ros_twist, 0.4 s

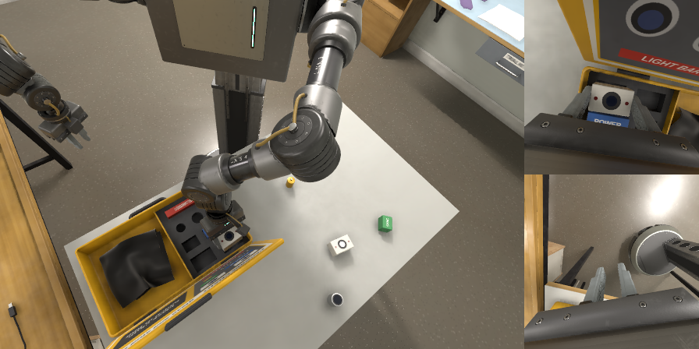R 320 -421 149, 0 0 -100, -97 25 0, 24. L 522 93 92, 20 21 -96, 70 -71 0, 68. Camera 720 153 875, -48 0 -88, -15 98 9

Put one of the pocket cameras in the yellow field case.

right_twist: {linear: {x: 0.000, y: 0.000, z: 0.000}, angular: {x: 0.00, y: 0.00, z: 0.00}}
right_gripper: {position: 0.024}
left_twist: {linear: {x: 0.000, y: 0.000, z: -0.007}, angular: {x: 0.00, y: 0.00, z: 0.00}}
left_gripper: {position: 0.058}
